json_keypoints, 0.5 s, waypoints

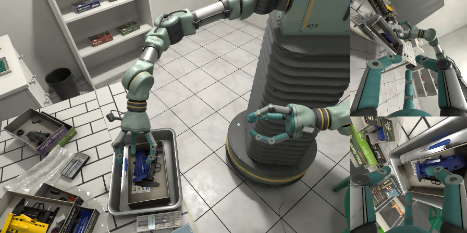R 604 -613 868, 61 -6 -79, -61 59 -52, 85, tips 0 -51 147, 43 25 147, -44 25 147. L 514 -260 966, 4 -99 -15, -2 -15 99, 36, tips 0 26 146, 23 -13 146, -23 -13 146. Camera 948 -372 1468, -65 -17 -74, -16 98 -8
{"right": {"points": [530.4, -606.2, 962.5, 635.9, -644.5, 895.0, 571.5, -582.2, 840.6], "thumb": [0.0, -51.1, 147.0], "index": [43.1, 25.0, 146.8], "middle": [-43.6, 25.1, 147.3]}, "left": {"points": [509.0, -141.5, 984.5, 513.2, -264.3, 993.9, 514.2, -255.8, 938.8], "thumb": [0.0, 25.7, 146.5], "index": [22.6, -12.8, 146.3], "middle": [-22.6, -12.7, 146.1]}}

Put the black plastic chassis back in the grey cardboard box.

{"right": {"points": [480.7, -575.9, 1022.9, 569.9, -616.1, 934.4, 495.3, -545.9, 895.2], "thumb": [0.0, -52.9, 146.9], "index": [45.5, 26.5, 146.6], "middle": [-46.0, 26.6, 147.1]}, "left": {"points": [508.9, -141.3, 984.5, 513.1, -264.0, 993.9, 514.1, -255.6, 938.9], "thumb": [0.0, 25.9, 147.1], "index": [22.5, -12.9, 146.3], "middle": [-22.5, -12.6, 146.2]}}
